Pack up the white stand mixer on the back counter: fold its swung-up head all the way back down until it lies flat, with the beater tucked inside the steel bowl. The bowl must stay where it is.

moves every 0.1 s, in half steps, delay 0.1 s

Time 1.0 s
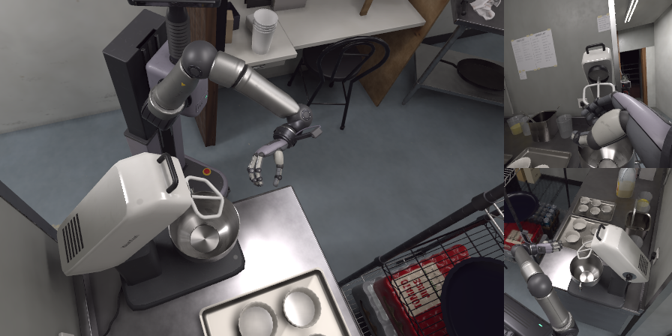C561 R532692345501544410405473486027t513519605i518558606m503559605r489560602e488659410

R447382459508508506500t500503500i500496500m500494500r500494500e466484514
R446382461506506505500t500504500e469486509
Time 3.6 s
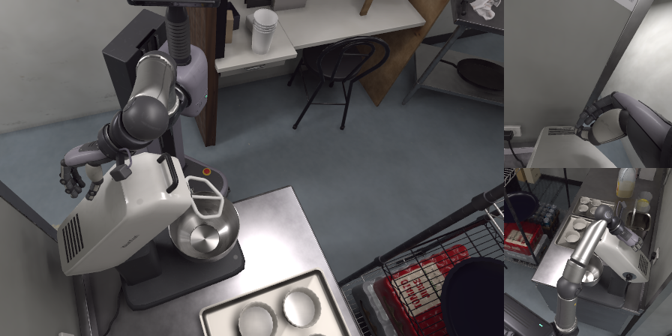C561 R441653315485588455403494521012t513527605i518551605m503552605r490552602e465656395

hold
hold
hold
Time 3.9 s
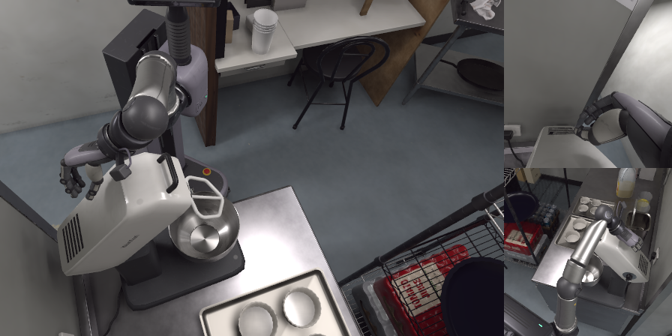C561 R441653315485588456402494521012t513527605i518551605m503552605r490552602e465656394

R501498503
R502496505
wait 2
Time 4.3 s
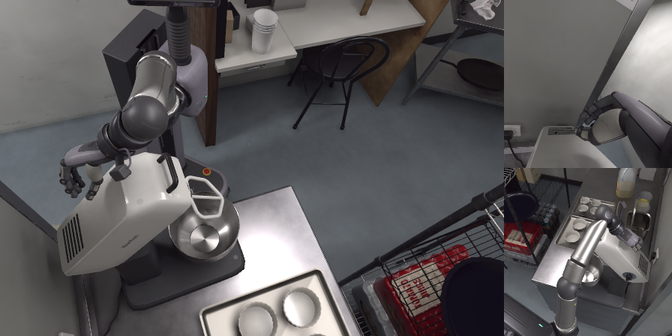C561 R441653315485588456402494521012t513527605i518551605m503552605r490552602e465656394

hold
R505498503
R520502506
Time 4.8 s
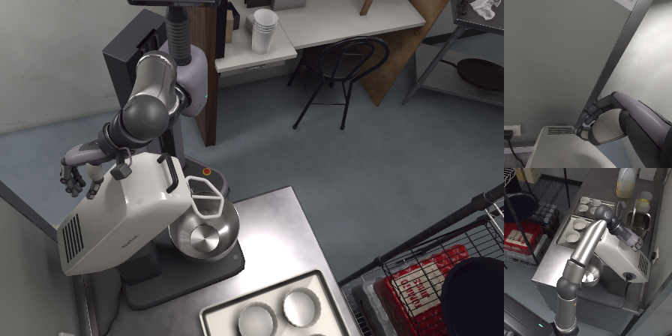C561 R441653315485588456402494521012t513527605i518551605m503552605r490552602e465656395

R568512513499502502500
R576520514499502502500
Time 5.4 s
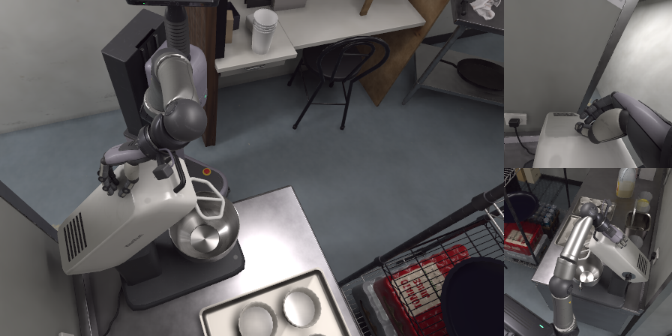C561 R457657319483588455403494524008t514532604i518551605m503552605r490554603e473656398

R603560531501504503500t498494501r500498499
R594566531501504503500
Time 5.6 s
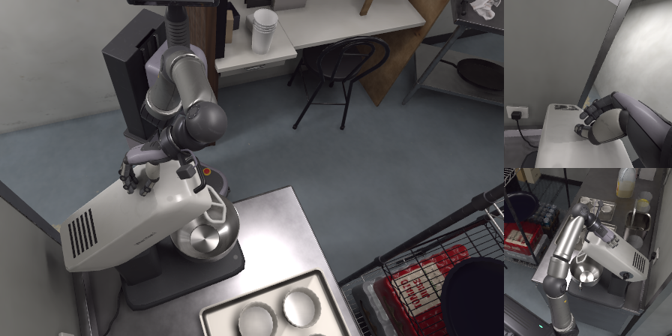C561 R466661321481588455403492525010t513529604i518551605m503552605r490554603e478657401

R586570533499504502500t499496501r500497499
R577570531499506502500
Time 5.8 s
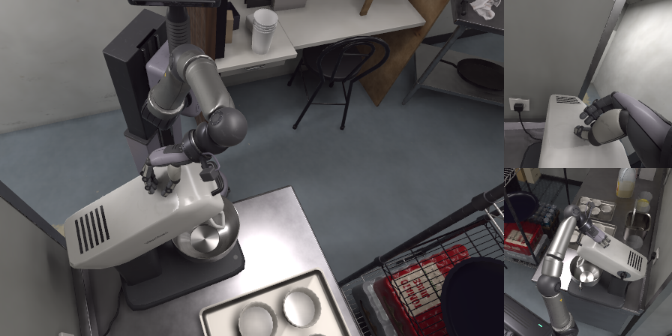C561 R474666324480587456404491526013t512526604i518551605m503552605r490553602e482658404

R568570526t500500501
R556564522502504501500t501502500e536514518
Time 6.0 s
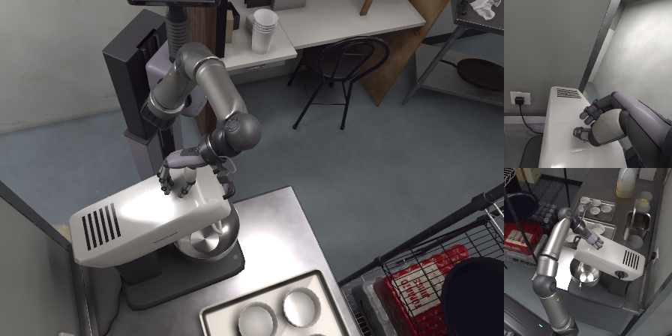C561 R480672327479587456404491527015t512524605i518551605m503552605r490552602e486658407

R544556519t501503499e532514517
R535548516500502500500e525512513
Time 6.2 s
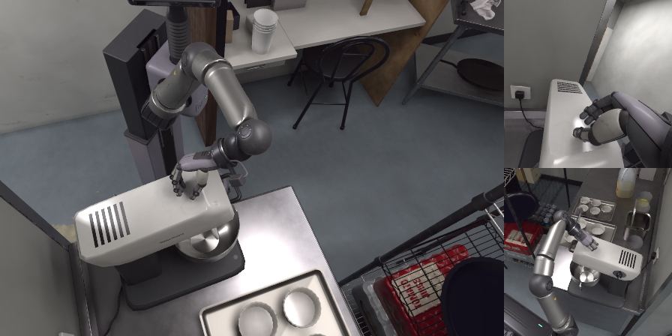C561 R486678328478587456405490529014t512525605i518551605m503552605r490552602e488660409

R527540514500502500500e511506506
R520532510e502500501
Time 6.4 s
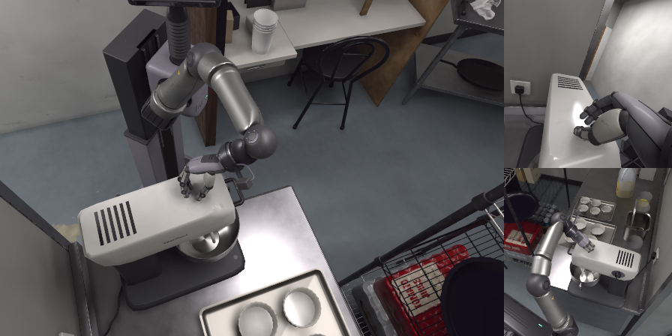C561 R489683330478587457405490529012t513527605i518551605m503552605r490551602e491661410

R514524507499502502500r500501500e496498498
R510518507
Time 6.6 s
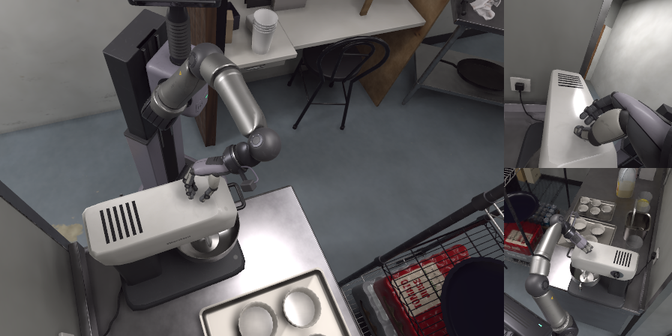C561 R491686330477587457405490530012t513527604i518551605m503552605r490551602e491661410

R508512506
R506510505
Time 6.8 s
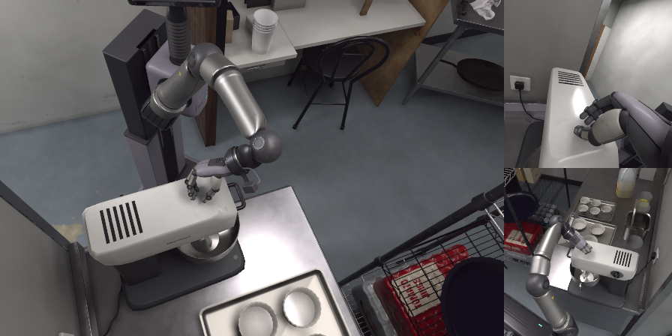C561 R492687331476587456405489530012t513527604i518551605m503552605r490551601e491661410

Rr499501501
Rr499502502
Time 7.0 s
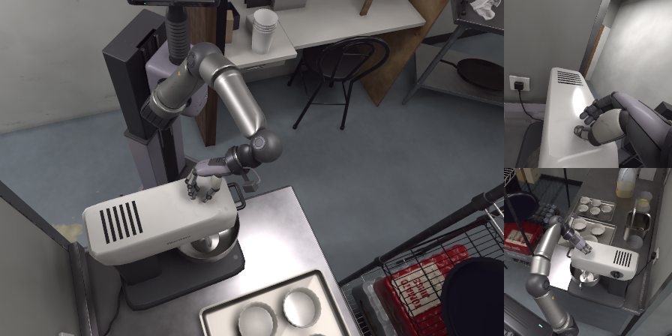C561 R492688331476587456405489530012t513527604i518551605m503552605r490551601e491661410

hold
hold
R504486502498498499500r498502502
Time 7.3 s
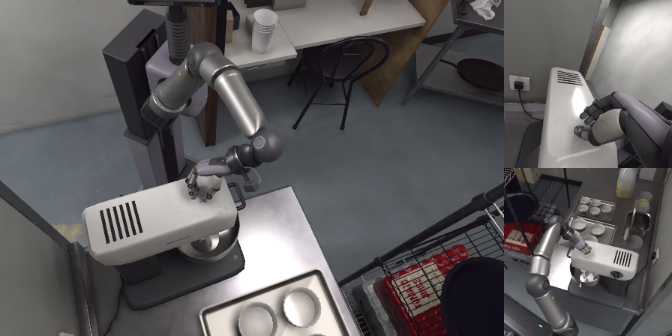C561 R492687331476587456405489530012t513527604i518551605m503552605r491551601e491661410

R505460503495494497500t500495500i500505500m500505500r497508502
R511426510490490497500t500487500i500513500m500513500r497515502
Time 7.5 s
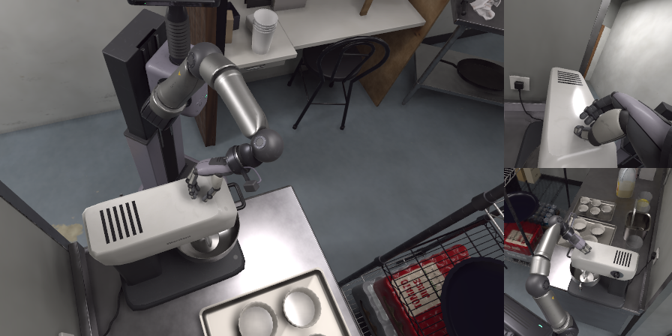C561 R492687331477587456405489530012t513527604i518551605m503552605r490552602e491661410

R514398521488488498500t500479500i500521500m500517500r500518500
R525392535486486497500t500474500i500526500m500520501r501520500
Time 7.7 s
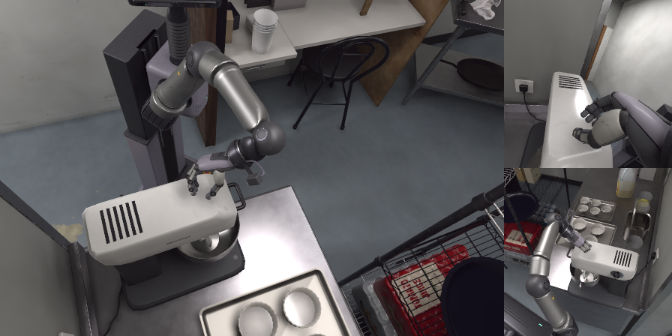C561 R493681331479586453404491527027t513520604i518559605m503559605r488561603e490660411

R534398543486484497500t500476500i500523500m500524501r502522500e501498525
R540420545488486498500t500481499i500515500m500522500r501520499
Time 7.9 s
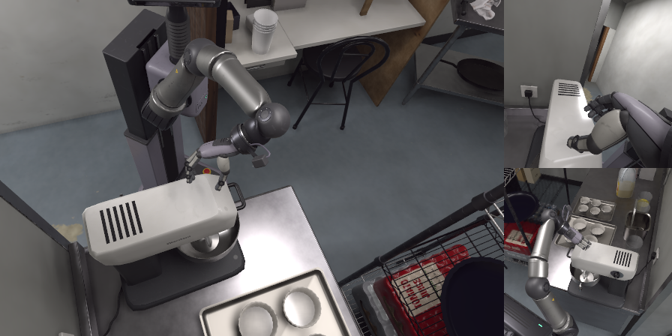C561 R495671334482584449403493523056t513505605i518576606m503571606r489573603e489659412

R537440542489488499500i500509499
R526466529t500495499i500504499
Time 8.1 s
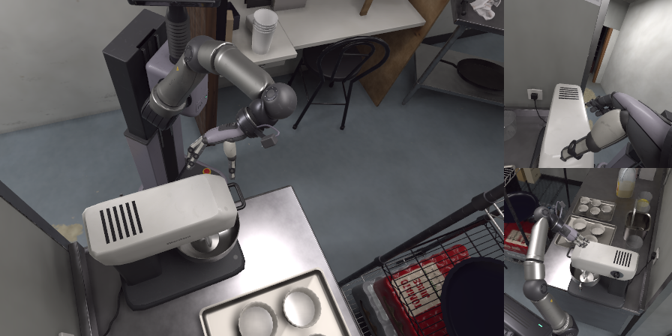C561 R499664338484582445402494519081t513493604i518586605m503586606r489587603e489659414

R512484515496496500500i500503499m500502499
hold
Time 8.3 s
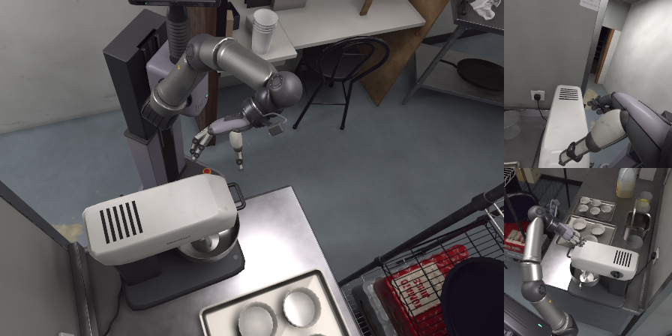C561 R501662340486581443402495517081t512490603i518588605m503590606r489590602e490660416

R499498502
hold
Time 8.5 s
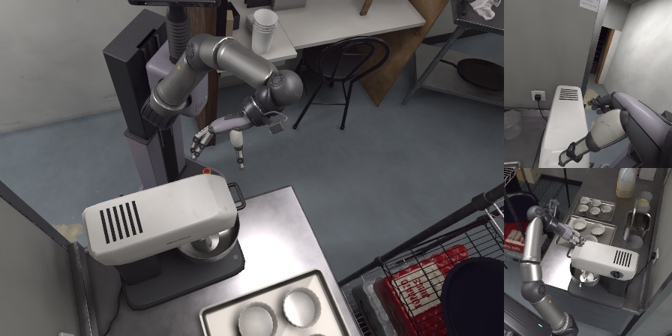C561 R501661340486581443402495517081t513490603i518589604m503590605r489590602e490660416

hold
hold
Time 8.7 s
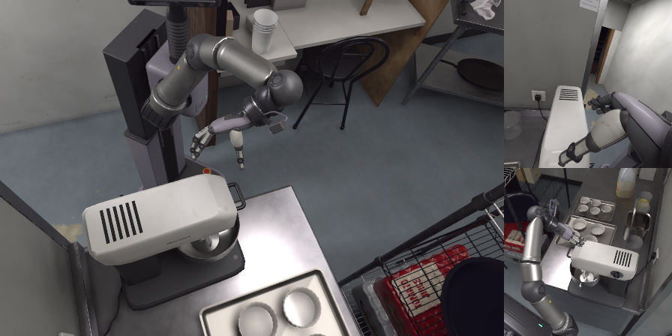C561 R501661340486581443402495517081t513490603i518589604m503590605r489590602e490660416

hold
hold
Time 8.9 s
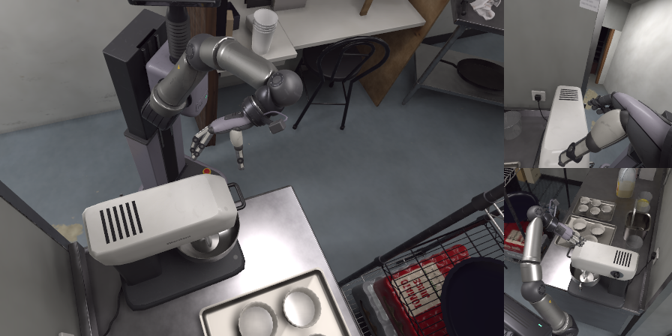C561 R501661340486581443402495517081t513490603i518589604m503590605r489590602e490660416

hold
hold
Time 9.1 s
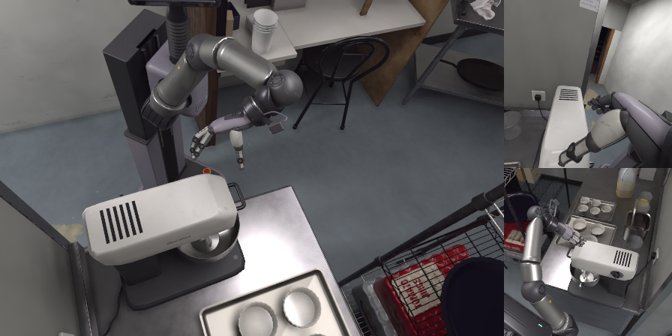C561 R501661340486581443402495517081t513490603i518589604m503590605r489590602e490659416

done
